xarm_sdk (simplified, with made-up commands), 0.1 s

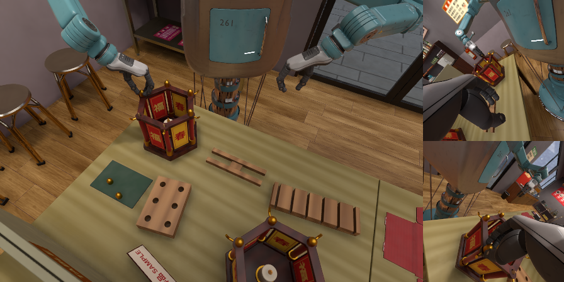R 311 -331 989, 0 0 -100, 4 100 0, 9, tips 15 35 125, 24 60 126, 6 60 126. L 360 141 1033, 0 0 -100, 2 100 0, 30, tips 15 -25 125, 24 -69 125, 7 -69 125. Base. Camera 907 -156 1500, -60 6 -80, 7 100 3
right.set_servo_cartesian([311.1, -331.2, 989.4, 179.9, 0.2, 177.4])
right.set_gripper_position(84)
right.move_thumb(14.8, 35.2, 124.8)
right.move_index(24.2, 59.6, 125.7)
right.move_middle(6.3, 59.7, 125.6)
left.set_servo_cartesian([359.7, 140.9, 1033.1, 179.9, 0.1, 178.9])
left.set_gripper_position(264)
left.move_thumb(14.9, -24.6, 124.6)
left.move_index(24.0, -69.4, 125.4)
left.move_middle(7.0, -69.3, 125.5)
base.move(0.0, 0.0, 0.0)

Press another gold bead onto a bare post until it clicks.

right.set_servo_cartesian([311.5, -332.3, 979.9, 179.9, 0.1, 177.4])
right.set_gripper_position(0)
right.move_thumb(16.7, 55.0, 117.8)
right.move_index(22.0, 48.7, 121.7)
right.move_middle(6.3, 49.7, 121.6)
left.set_servo_cartesian([359.8, 140.7, 1033.3, 179.9, 0.1, 178.9])
left.set_gripper_position(267)
left.move_thumb(15.1, -24.5, 124.6)
left.move_index(23.9, -70.1, 125.3)
left.move_middle(6.9, -70.0, 125.5)
